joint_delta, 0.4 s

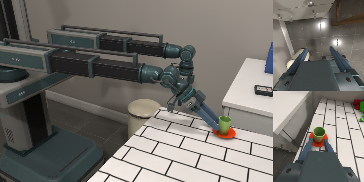R joints -10 172 172 0 -40 0, 964 -16 774, 75 13 -65, 17 -99 1, 40. L joints 7 128 171 0 -90 -7, 746 251 690, 0 0 -100, 0 -100 0, 80. Torso joints 440. Camera 1087 -808 1273, -45 78 -44, 87 50 0

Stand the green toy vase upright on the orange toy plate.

R500452452501581501540
